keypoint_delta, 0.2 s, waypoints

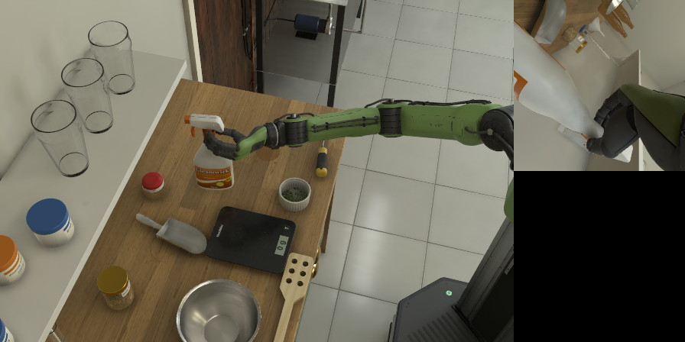R -134 1182 1024, -93 -20 32, -32 -2 -95, 24, tips 17 26 125, 22 64 126, 4 66 125, -13 62 121. Camera 1434, -1 79 61, 100 1 0

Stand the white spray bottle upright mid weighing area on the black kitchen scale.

R528498458488498471502499498t497522493i499486495m500494498r500499500
